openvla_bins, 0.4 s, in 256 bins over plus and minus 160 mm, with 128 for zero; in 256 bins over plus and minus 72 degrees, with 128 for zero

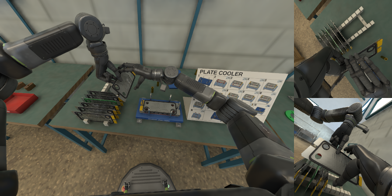R -104 -94 515, -79 36 49, -60 -62 -51, 96, tips 15 -17 121, 22 111 122, 4 111 122, -12 112 119, -28 109 99. L -137 -88 480, 64 57 52, 76 -36 -54, 0, tips 15 -40 124, 23 -54 126, 6 -54 125, -10 -42 56, -22 -42 51. Base. Head -3 46. Camera 538, 0 -67 -75

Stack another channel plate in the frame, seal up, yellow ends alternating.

121 130 132 128 128 128 255 128 128 128 128 128 128 128 128 128 128 128 128 128 128 128 128 128 128 128 128 128 0 128 128 128 127 130 127 128 128 128 128 127 128 128 128 128 128 128 128 128 128
